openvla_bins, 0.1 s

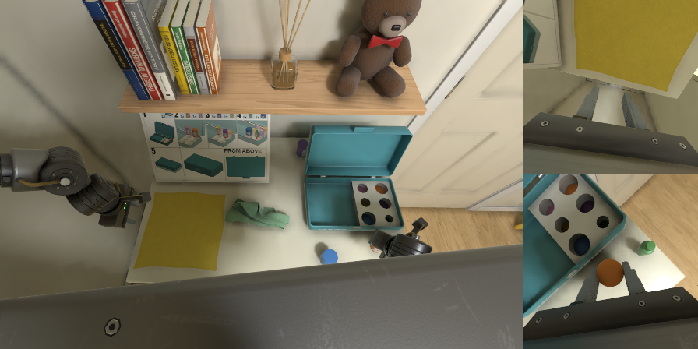R 374 206 754, 22 13 97, 86 44 -25, 41. L -387 116 743, -6 35 94, -6 93 -35, 42. Base. Head -6 60. Camera 1619, 0 -50 -87

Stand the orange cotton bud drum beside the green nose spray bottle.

128 128 128 128 128 128 143 128 128 128 128 128 128 97 128 128 128 128 128
